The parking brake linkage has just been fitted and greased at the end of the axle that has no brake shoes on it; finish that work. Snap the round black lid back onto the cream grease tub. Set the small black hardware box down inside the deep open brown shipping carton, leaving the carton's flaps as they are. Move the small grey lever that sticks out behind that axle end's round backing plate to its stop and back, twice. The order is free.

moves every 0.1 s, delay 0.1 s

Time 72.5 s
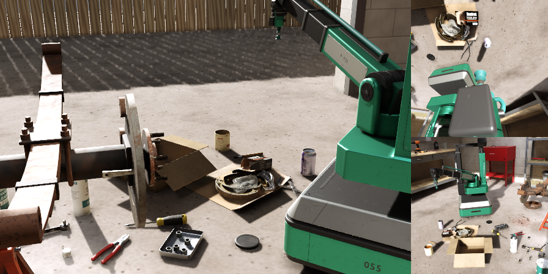C520 R574581764500600500552500586040e582540742

hold
R496499493
R490499483501501501500
R482498471502502501500
R476497460502502501500
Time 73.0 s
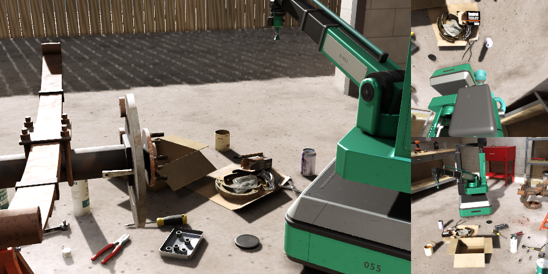C520 R572580759499600501553500585040e581540739

R472496454502503501500
R471496451502503502500
R470496450503503502500
R470496450503503502500
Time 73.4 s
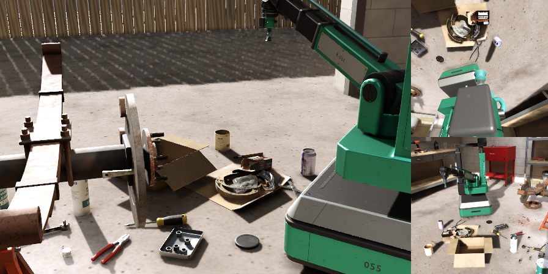C520 R560579740498600504556498583040e573539721

R470496451502503502500
R470496451502502502500
R471496452502502501500
R470496450502503501500
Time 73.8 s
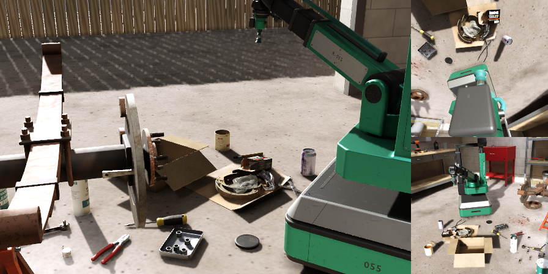C520 R546577717496600509559495580040e562539695

R470496450502503502500
R471496450502503502500
R472496451502503502500
R471497450503503502500
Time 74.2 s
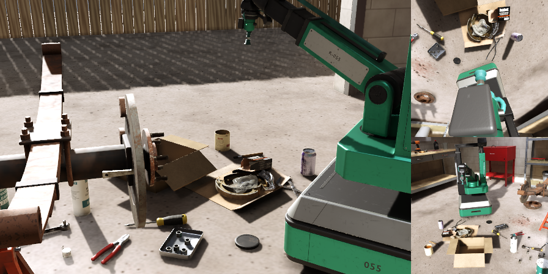C520 R536575699494599512563494578040e556538680

R472497451503503502500
R472496450502502502500
R473496451502502502500
R472496448502503502500
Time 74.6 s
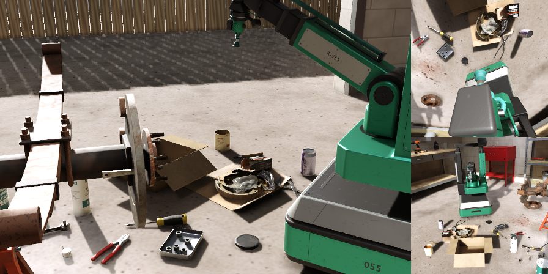C520 R524574678492598516566493575040e547538660

R473496448502503501500
R474496449502503501500
R474496448502503502500
R474496448502502502500
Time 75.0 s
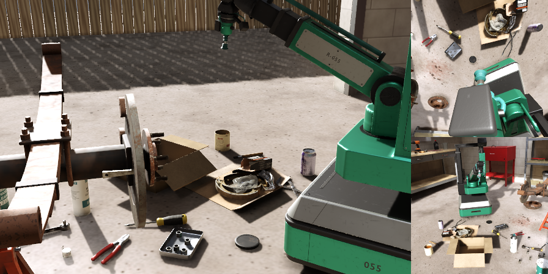C520 R513572657492598521569491572040e539537641

R475496448502502502500
R476496449502503502500
R476496448502503502500
R475496447502503502500
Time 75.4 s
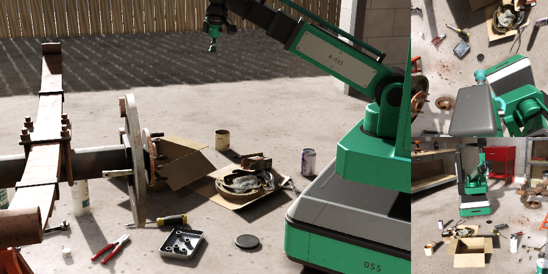C520 R503570635490596524572490569040e531536621

R477496448502503501500
R477497447502502501500
R477497448502502502500
R477496447502503502500
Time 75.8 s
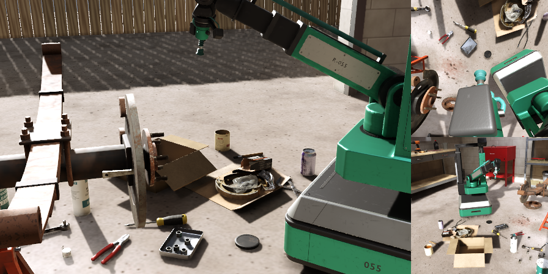C520 R493569613489595528575489565040e522534602

R478496448502503502500
R478496446502503501500
R478496446502503501500
R479496447503503502500
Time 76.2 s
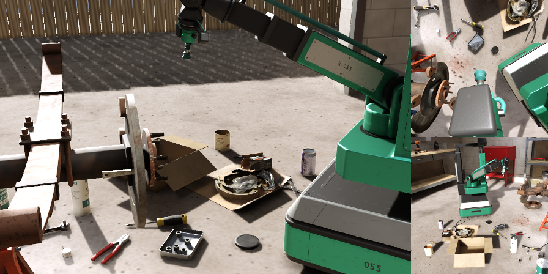C520 R484567591488594532578489562040e513533581

R478496447503502502500
R478496447502502502500
R478496447502503501500
R479496447502503501500
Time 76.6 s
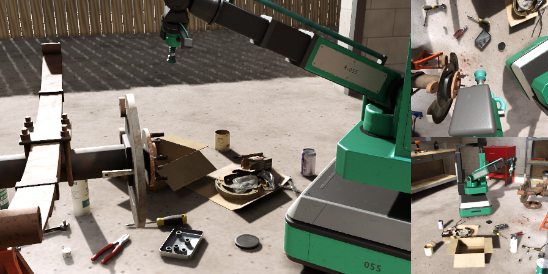C520 R475566569487592536581488558040e504531560

R478497447502503502500
R478497446502503502500
R477499447502503502500
R478501449502502501500
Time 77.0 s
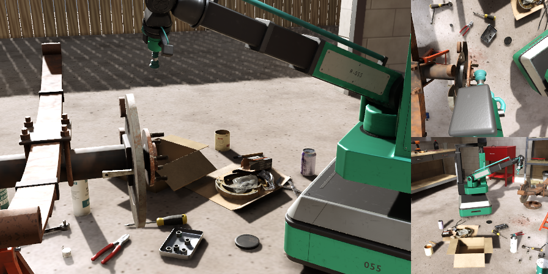C520 R465564544487590541584488553040e493530533

R477504447502502501500
R476505448503503502500
R476508448503503502500
R475511448502503502500
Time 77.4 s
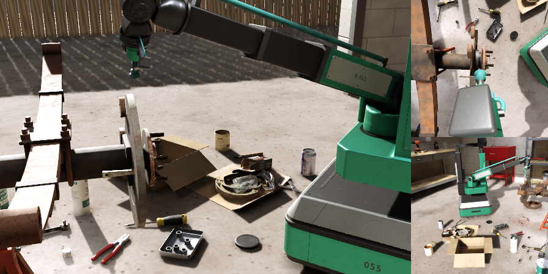C520 R456566525486589545586488550040e485531517

R477511454502502501500
R481510462502502501500
R486508471
R492505483500501501500
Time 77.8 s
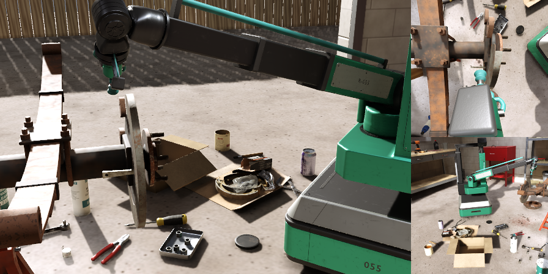C520 R447571506487587548588488547040e475535497

R496503491
R497502495
R499500498500500500500
hold
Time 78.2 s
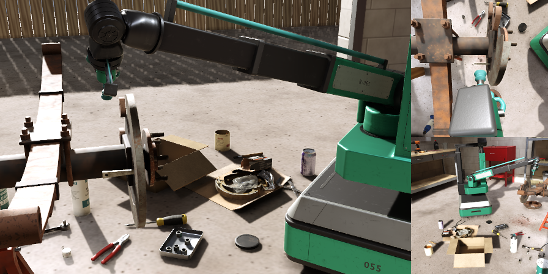C520 R446572502486587548588488546040e473537492

R500500500
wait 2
R500506500501500501500
R499516500502501502500
R498530500503501503500
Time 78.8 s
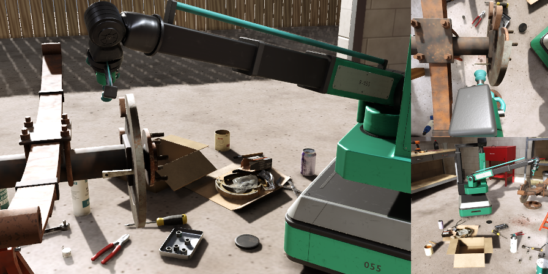C520 R446574502486586549588489546040e473538492

R498540501504501504500
R498548501505502505500
R498549500505502506500
R498551500504501505500
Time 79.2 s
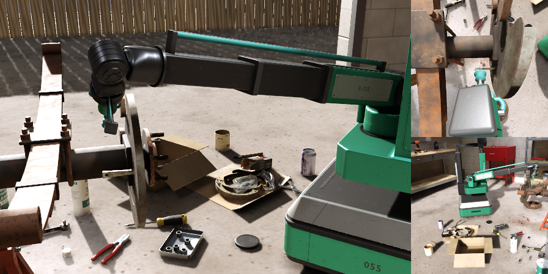C520 R445591503482582554590491543040e474553490

R499550500503501504500
R499546500
R500539500501500501500
R500528500
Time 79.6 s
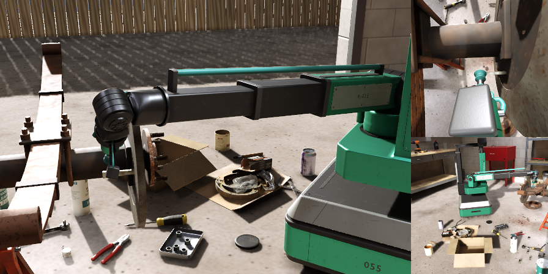C520 R444611503479579558591494542040e475573488

R500520500
R500513500
R500512501
R500512500
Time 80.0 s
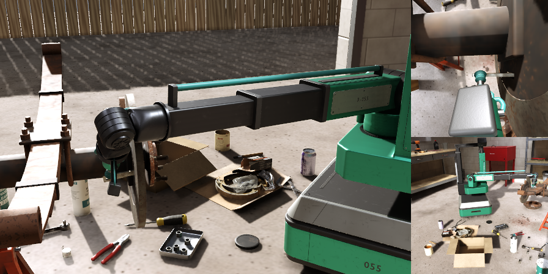C520 R444619503478578558591494542040e475582488

R500512500
R500510500
hold
hold
R501499500
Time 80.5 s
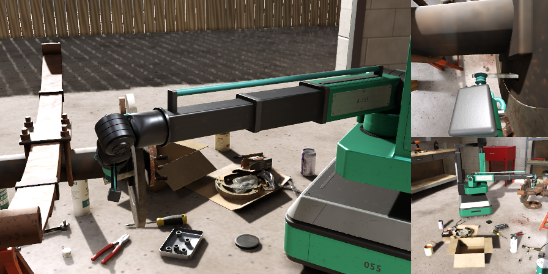C520 R444621503478578558591494542040e475585488

R501493500
R500486501
R500482502
R500483501
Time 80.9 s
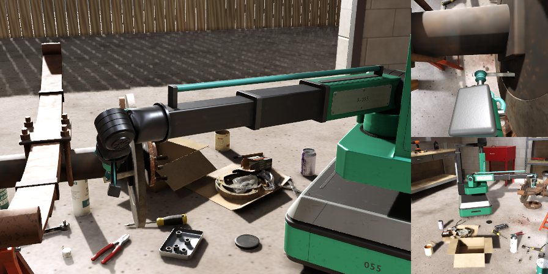C520 R444618502478579558591494542040e475582488

R500488500
hold
R500500500
R500506500
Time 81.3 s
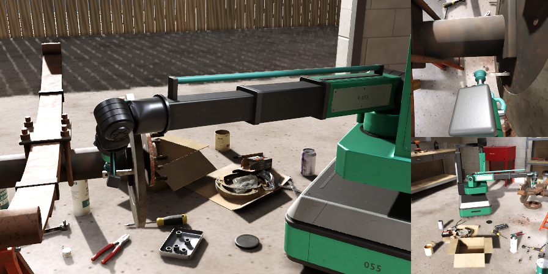C520 R444614503478579558591494542040e475578488

R500512500
R500515500
R500516500
R500515500
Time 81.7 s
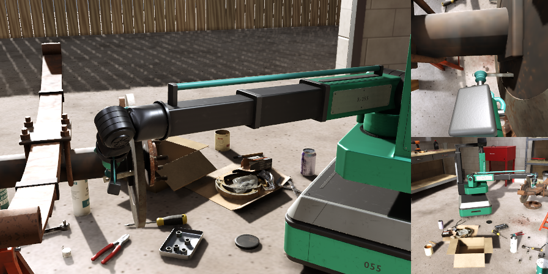C520 R444619502478579558591494542040e475581488

R500514500
R501510500
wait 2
R500501500
R500494500
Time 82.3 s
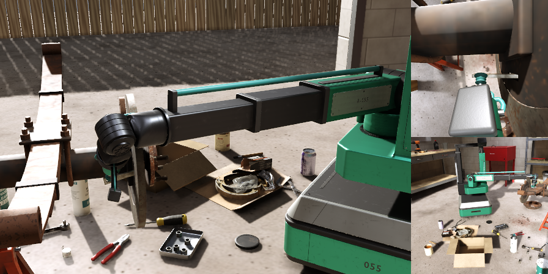C520 R444621503478578558591494542040e475585488

R500487501
R500480502
R500472501
R500464500
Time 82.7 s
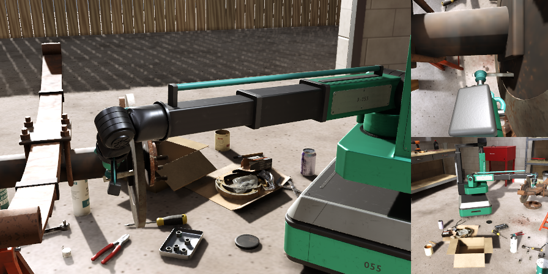C520 R444617503478579558591494542040e475580488

R500454500
R500446500
R500443500
R501445501
